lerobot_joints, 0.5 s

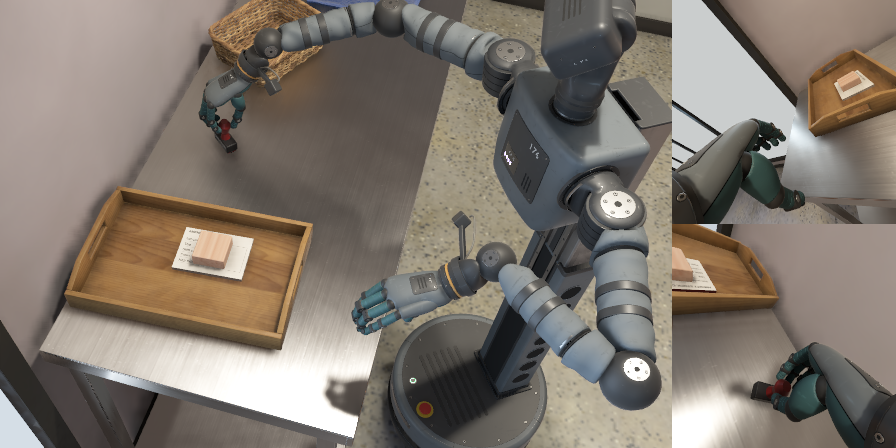R joints 81 62 -94 56 99 -40 -9, 563 -444 67, 2 0 -100, 100 0 2, 21, tips 15 29 124, 21 63 126, 3 66 126, -12 59 122, -27 61 109. L joints 84 70 -91 144 30 -69 76, 419 151 159, 31 -4 -95, -94 16 -31, 80, tips 15 0 124, 21 -94 126, 4 -94 125, -13 -94 122, -28 -95 107. Torso joints 798. Camera 749 701 1252, -23 -55 -80, -95 31 5
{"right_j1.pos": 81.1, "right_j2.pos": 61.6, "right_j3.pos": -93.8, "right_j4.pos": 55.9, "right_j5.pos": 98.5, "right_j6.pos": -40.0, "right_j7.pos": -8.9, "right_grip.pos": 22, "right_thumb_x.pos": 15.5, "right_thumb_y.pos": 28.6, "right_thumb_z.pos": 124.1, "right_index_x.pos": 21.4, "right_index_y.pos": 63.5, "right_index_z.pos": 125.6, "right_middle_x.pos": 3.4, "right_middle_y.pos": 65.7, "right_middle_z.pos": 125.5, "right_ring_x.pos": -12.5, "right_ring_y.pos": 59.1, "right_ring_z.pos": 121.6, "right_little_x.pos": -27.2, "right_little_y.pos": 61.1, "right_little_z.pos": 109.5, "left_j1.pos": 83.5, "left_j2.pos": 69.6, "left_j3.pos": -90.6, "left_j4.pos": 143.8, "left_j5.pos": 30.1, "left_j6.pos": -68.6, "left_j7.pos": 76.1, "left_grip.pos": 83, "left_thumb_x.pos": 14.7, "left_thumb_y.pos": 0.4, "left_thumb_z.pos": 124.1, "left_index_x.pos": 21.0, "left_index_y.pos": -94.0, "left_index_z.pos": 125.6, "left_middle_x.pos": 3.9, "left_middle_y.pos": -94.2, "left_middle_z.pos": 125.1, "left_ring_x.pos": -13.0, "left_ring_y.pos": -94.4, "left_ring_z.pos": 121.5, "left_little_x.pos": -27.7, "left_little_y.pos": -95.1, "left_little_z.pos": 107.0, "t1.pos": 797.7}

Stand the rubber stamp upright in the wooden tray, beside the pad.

{"right_j1.pos": 85.4, "right_j2.pos": 63.0, "right_j3.pos": -92.8, "right_j4.pos": 58.1, "right_j5.pos": 96.2, "right_j6.pos": -44.9, "right_j7.pos": -7.1, "right_grip.pos": 6, "right_thumb_x.pos": 16.3, "right_thumb_y.pos": 41.0, "right_thumb_z.pos": 121.1, "right_index_x.pos": 20.4, "right_index_y.pos": 55.5, "right_index_z.pos": 122.6, "right_middle_x.pos": 4.4, "right_middle_y.pos": 60.7, "right_middle_z.pos": 123.5, "right_ring_x.pos": -12.5, "right_ring_y.pos": 58.5, "right_ring_z.pos": 121.6, "right_little_x.pos": -27.1, "right_little_y.pos": 61.0, "right_little_z.pos": 109.5, "left_j1.pos": 83.5, "left_j2.pos": 69.6, "left_j3.pos": -90.6, "left_j4.pos": 143.8, "left_j5.pos": 30.0, "left_j6.pos": -68.6, "left_j7.pos": 76.1, "left_grip.pos": 83, "left_thumb_x.pos": 14.8, "left_thumb_y.pos": 0.3, "left_thumb_z.pos": 124.1, "left_index_x.pos": 21.0, "left_index_y.pos": -94.2, "left_index_z.pos": 125.6, "left_middle_x.pos": 3.9, "left_middle_y.pos": -94.4, "left_middle_z.pos": 125.1, "left_ring_x.pos": -13.0, "left_ring_y.pos": -94.6, "left_ring_z.pos": 121.5, "left_little_x.pos": -27.7, "left_little_y.pos": -95.4, "left_little_z.pos": 106.8, "t1.pos": 797.7}
